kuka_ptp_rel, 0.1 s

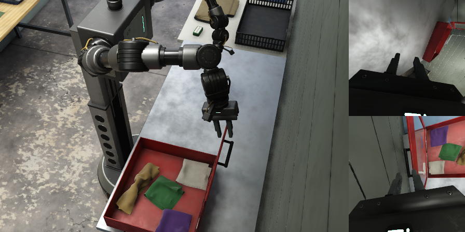R joints 133 25 -138 63 -74 28 24, 667 -421 551, 29 -17 -94, -95 -13 -27, 28. L joints 73 62 -119 100 -17 26 -51, 423 283 133, 3 -76 -64, 2 -64 77, 37. Torso joints 939. Base. Camera 798 -1168 1545, -25 59 -77, 93 36 -3

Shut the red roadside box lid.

R: PTP_REL {A1 -1.34, A2 -1.57, A3 -1.32, A4 -3.67, A5 -0.15, A6 1.95, A7 -1.58}
L: PTP_REL {A1 0.01, A2 0.03, A3 0.00, A4 0.10, A5 0.00, A6 -0.08, A7 0.00}
